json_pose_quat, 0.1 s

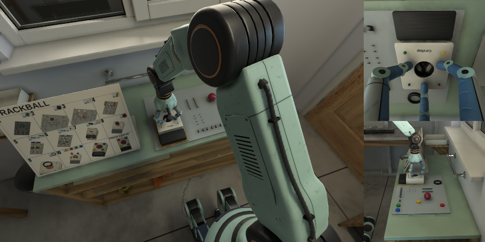R 478 125 68, 0 0 -100, 51 86 0, 56, tips 0 -36 146, 31 18 146, -31 18 147. Base. Head -17 57. Camera 46 189 698, 52 -16 -84, -30 -95 0
{"arm": {"position": [0.478, 0.125, 0.068], "rotation": [0.001, -0.262, -0.965, 0.002], "gripper": 0.056, "thumb": [0.000, -0.036, 0.146], "index": [0.031, 0.018, 0.146], "middle": [-0.031, 0.018, 0.147]}, "base": [0.000, 0.000, 0.000], "head": [-0.301, 0.999]}

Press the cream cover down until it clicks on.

{"arm": {"position": [0.477, 0.126, 0.058], "middle": [-0.031, 0.018, 0.146]}}
